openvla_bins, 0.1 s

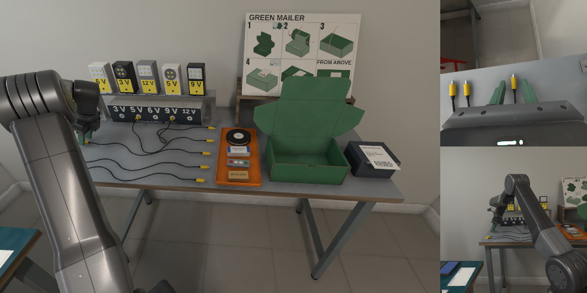R -540 -30 853, -42 67 61, 13 -62 77, 34. Base. Head -47 39. Camera 536, 0 -78 -63

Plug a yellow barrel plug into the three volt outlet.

127 129 129 128 128 128 80 128 128 128 128 128
